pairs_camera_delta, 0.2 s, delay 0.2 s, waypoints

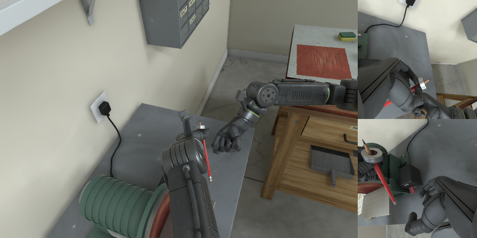R 128 100 667, -21 88 -42, -61 22 76, 22, tips 14 16 90, 14 63 91, 5 36 62, -9 34 56, -18 32 50. L 64 31 631, 68 -30 67, 65 -18 -74, 0, tips 14 -30 90, 16 -45 92, 5 -38 54, -9 -35 49, -18 -35 44. Camera 719, -8 -69 -72

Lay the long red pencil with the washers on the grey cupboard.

R: position x=+0 y=-1 z=-1 rotation rx=+1.2 ry=-1.5 rz=+0.6 grip=-3 thumb thumb_x=+0 thumb_y=+2 thumb_z=+0 index index_x=+0 index_y=-3 index_z=+0 middle middle_x=+0 middle_y=+0 middle_z=-1 ring ring_x=+0 ring_y=+0 ring_z=-1 little little_x=+0 little_y=+0 little_z=-1 | L: position x=-9 y=-11 z=-3 rotation rx=-2.3 ry=-0.4 rz=+1.3 grip=+2 thumb thumb_x=+0 thumb_y=-4 thumb_z=-2 index index_x=+0 index_y=+3 index_z=-2 middle middle_x=+0 middle_y=+1 middle_z=+1 ring ring_x=+0 ring_y=+0 ring_z=+0 little little_x=+1 little_y=+0 little_z=+0
